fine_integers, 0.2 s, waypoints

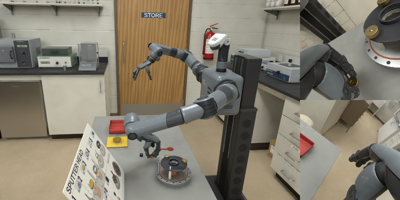R 521 -273 290, 0 -1 -100, 100 0 0, 96, tips 17 -13 122, 29 106 123, 6 107 125, -18 107 121. L 515 349 43, 1 -2 -100, 94 33 0, 16, tips 16 -28 123, 25 -62 125, 6 -59 124, -14 -42 56. Base. Camera 636 1342 681, -10 -94 -33, -99 10 2
52142,-27266,29006,22136,22162,-40,9600,1684,-1271,12193,2906,10597,12349,560,10700,12461,-1797,10679,12108,51510,34896,4269,18088,25402,-211,1588,1633,-2782,12337,2482,-6173,12511,560,-5866,12406,-1352,-4239,5615,0,0,0

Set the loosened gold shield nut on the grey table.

52093,-27231,29021,22136,22168,-40,9600,1682,-1267,12195,2905,10593,12351,560,10697,12462,-1797,10676,12109,51449,34794,1753,19293,24510,-37,97,1834,-3962,12040,2385,-5306,12228,560,-5594,12249,-1340,-4243,5607,7,1,2
